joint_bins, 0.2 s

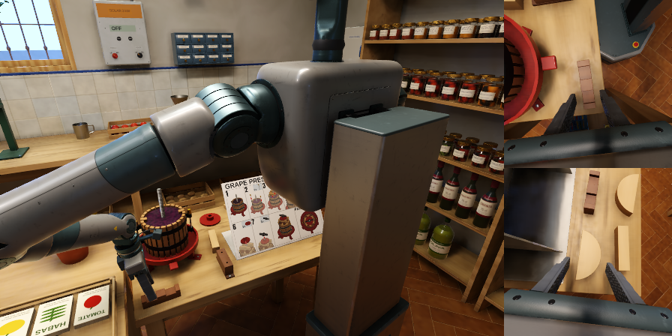R joints 43 57 -75 90 -97 51 -52, 543 -345 822, 8 36 -93, 97 -23 0, 81. L joints 25 72 -70 116 -120 55 -52, 349 387 820, -2 -17 -99, -99 15 0, 54. Torso joints 882. Base. Camera -385 484 1528, 76 -51 -40, -56 -83 -1

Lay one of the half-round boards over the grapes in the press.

127 122 126 117 131 124 119 161 128 128 128 128 128 128 128 107 128 128 128 128
